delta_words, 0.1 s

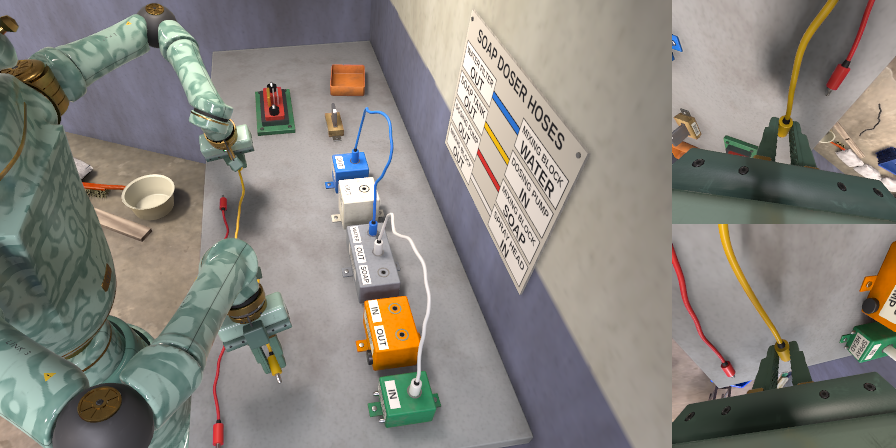R -110 767 391, 26 92 -28, 93 -17 31, 16. L -241 754 908, 7 93 37, -97 15 -18, 16. Base. Camera 1690, 0 73 68, 100 0 0

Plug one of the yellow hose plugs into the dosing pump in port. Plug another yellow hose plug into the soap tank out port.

R right 22 up 29 away 13 tipaway 13 cw 3 tipright 3 close 16 L right 36 up 27 near 15 tipnear 10 ccw 2 tipright 8 close 16 B500500500
